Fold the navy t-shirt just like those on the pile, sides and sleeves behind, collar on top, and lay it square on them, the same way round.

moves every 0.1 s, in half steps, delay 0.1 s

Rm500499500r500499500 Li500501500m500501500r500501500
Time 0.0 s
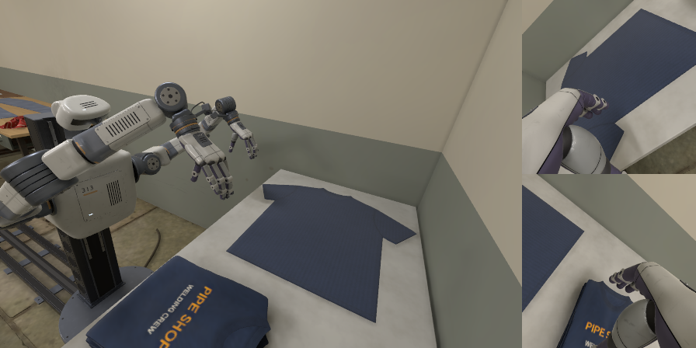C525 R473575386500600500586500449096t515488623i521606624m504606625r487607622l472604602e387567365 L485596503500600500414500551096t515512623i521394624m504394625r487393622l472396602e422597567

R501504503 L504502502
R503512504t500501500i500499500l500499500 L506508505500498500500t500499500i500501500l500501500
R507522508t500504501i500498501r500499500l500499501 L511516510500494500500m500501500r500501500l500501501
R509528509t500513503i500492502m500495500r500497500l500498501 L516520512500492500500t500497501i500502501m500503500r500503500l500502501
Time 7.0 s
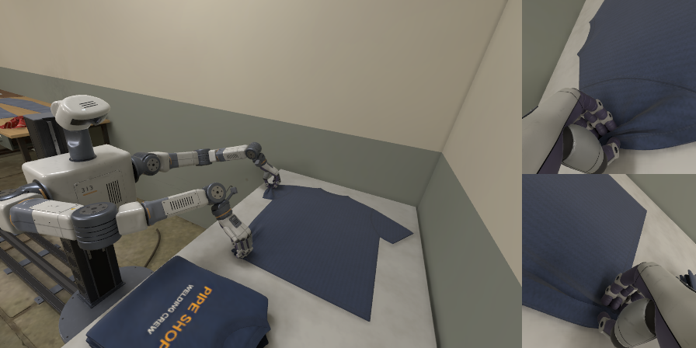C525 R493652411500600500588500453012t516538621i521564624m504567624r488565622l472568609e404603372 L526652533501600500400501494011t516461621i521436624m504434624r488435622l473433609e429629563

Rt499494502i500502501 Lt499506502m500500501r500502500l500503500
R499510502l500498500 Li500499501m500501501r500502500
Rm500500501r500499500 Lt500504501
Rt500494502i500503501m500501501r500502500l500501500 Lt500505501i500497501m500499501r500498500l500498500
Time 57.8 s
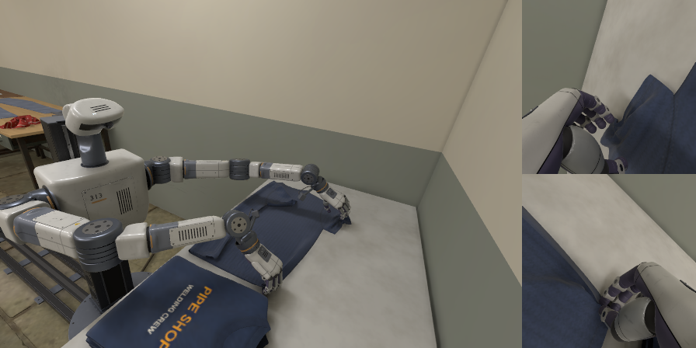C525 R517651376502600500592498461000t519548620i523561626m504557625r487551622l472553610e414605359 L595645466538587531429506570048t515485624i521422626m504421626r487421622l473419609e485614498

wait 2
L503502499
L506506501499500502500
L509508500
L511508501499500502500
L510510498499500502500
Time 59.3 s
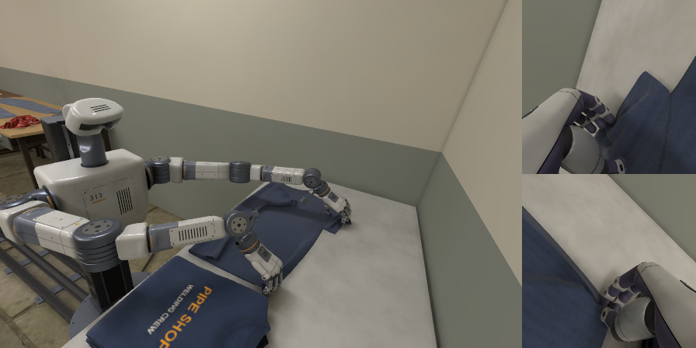C525 R517651376502600500592498461000t519548620i523561626m504557625r487551622l472553610e414605359 L597650466536588530428505569048t515485624i521421626m504421626r487421622l473419609e486615493

L500506500
hold
hold
hold
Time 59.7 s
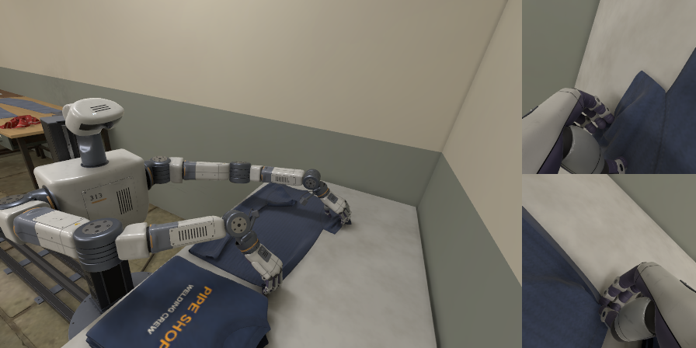C525 R517651376502600500592498461000t519548620i523561626m504557625r487551622l472553610e414605359 L597651466536588530428506569048t515485624i521421626m504421626r487421622l473419609e486615493

hold
L502502501
L502504501
L504506502
hold
L504508502
hold
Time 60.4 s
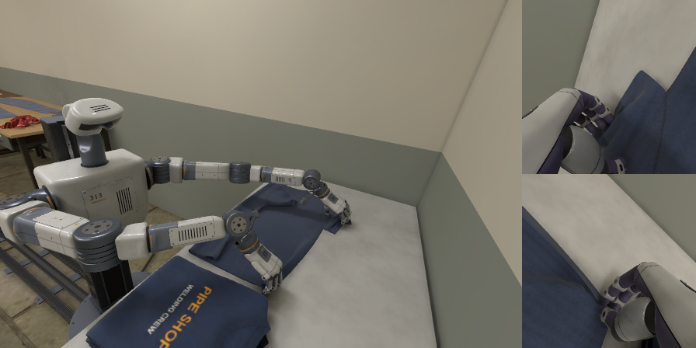C525 R516651376502600500592498461000t519548620i523561626m504557625r487551622l472553610e414605359 L597651466536588530428506569048t515485624i521422626m504421626r487421622l473419609e486616493

L502506501t501500501
L501506503t501498501i500502500m500501500r500506500l500506500
Lt501491499i500505499m500503499
L500508504t502484498i500508499m500505499r500506500
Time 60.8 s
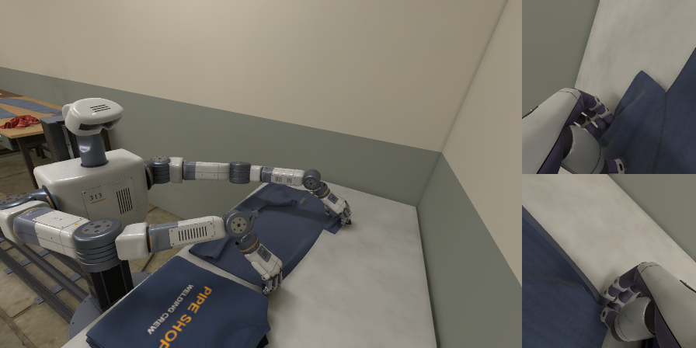C525 R516651376502600500592498461000t519548620i523561626m504557625r487551622l472553610e414605359 L597651466536588530428506569047t514484625i521422626m504422626r487424622l473422609e486616492

L500508504t502482497i500510499m500506499r500503500l500503500
L498506504t502485497i500509499m500506499r500503500l500503500
L498508504t501489497i500508499m500506499r500505500l500505500
L497508505t501493498i500507499m500506499r500506500l500506500
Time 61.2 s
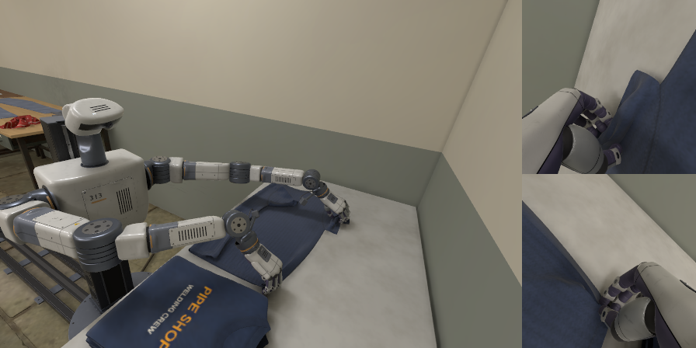C525 R516651376502600500592498461000t519548620i523561626m504557625r487551622l472553610e414605359 L597651467536588530428506569021t516466622i520432624m504429624r487429622l473427609e486616494

Lr500505500l500505500
L497508505t500496499i500505499m500504500r500504500l500504500
L497508505i500504499m500503500r500503500l500503500
L496508507t500497500i500504500r500503500l500503500
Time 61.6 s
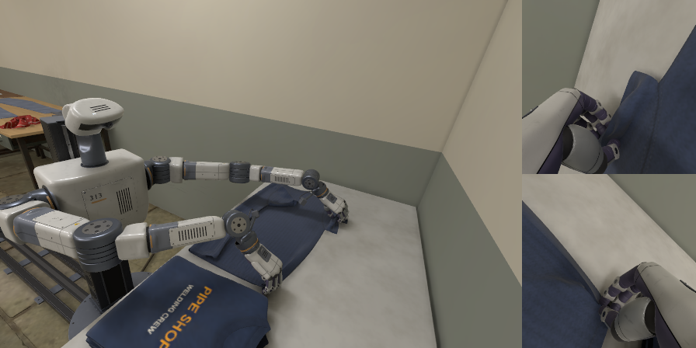C525 R516651376502600500592498461000t519548620i523561626m504557625r487551622l472553610e414605359 L596652467537588530428506569010t516461620i520437623m504434624r487435622l472433609e486616495

Lt500497500i500504500m500503500r500503500l500503500
L499508506t500497500
L499508506t500496499i501505499m500504500r500503500l500503500
L498508508t500495499
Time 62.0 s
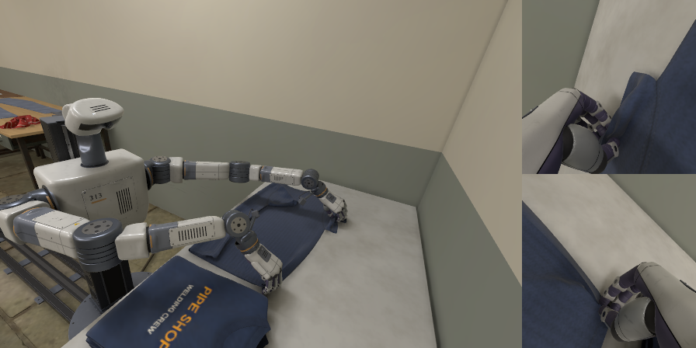C525 R516651376502600500592498461000t519548620i523561626m504557625r487551622l472553610e414605359 L596651468537588530428506569007t516459621i520439624m504436624r487438622l472436609e485616497

L497510505i500505499r500502500l500502500
L497510505i500505499m500503499r500502500l500502500
L496510507t500495498i500506499l500502500
L496510509m500503499r500502500
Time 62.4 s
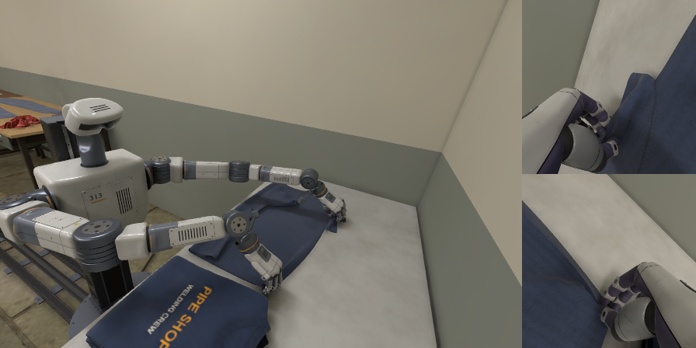C525 R516651376502600500592498461000t519548620i523561626m504557625r487551622l472553610e414605359 L595651468537588530428506569004t516458621i520440624m504438624r487440622l472438609e485617498

Lt500494498l500501500
Li500506498l500501500
Li500507498
Lm500503500r500501500l500501500
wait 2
Lt501493498i500507498m500503499r500501500l500501500
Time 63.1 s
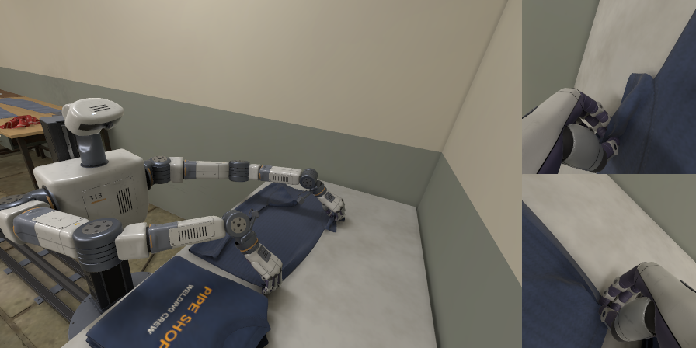C525 R516651376502600500592498461000t519548620i523561626m504557625r487551622l472553610e414605359 L595651469537588530428507569003t516458621i521440624m504440625r487443622l472441609e485617500

L501510503501500503500
R502502501 L501506503m500503499
R502500501498500499500 L500502504499498502500t500492497i500508498
L500496504m500504499r500501500
R500496500499500497500 L500488504497498501500l500501500
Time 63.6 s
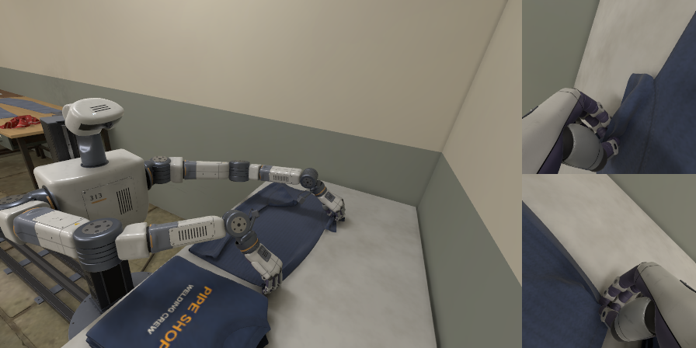C525 R517651376502600499592498461000t519548620i523561626m504557625r487551622l472553610e414605359 L595651469536588529428506569003t516458622i521441625m504440625r487444622l472442609e485617499

R499494502500500496500 L499480502495496502500t500494498i500507498
R497492501498502495500 L496474503495496502500t500499500i500504499m500502499
R497492501498502495500 L494470504495496502500t499500500r500501500
R496490503496502494500 L492466507493494501500l500501500
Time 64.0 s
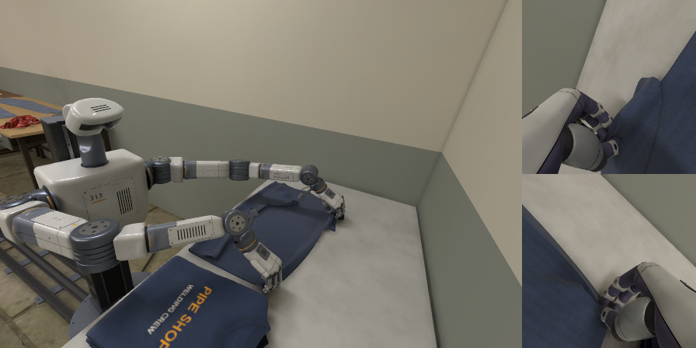C525 R516650377505600498592495461000t519548620i523561626m504556625r487551622l472553610e413604357 L594647470535590528426508567004t516460622i521441625m504441625r487445622l472443609e485615500

R495490502496500494500 L489464508493494501500
R494488504496500494500 L487462509493494501500
R494488504496500494500 L482460509493494501500
R490488506497502492500 L478458514490492502500
